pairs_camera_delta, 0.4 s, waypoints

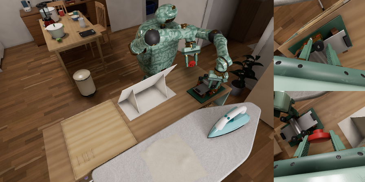R 381 -188 1070, 15 94 32, -97 20 -10, 54. L 534 -33 1071, 5 69 72, -97 -15 20, 38. Base. Camera 889, -6 -69 -72

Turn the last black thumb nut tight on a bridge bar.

R: position x=+75 y=+12 z=+110 rotation rx=-15.8 ry=-7.4 rz=-16.4 grip=-10 | L: position x=-7 y=-48 z=+0 rotation rx=-1.3 ry=-13.5 rz=-14.7
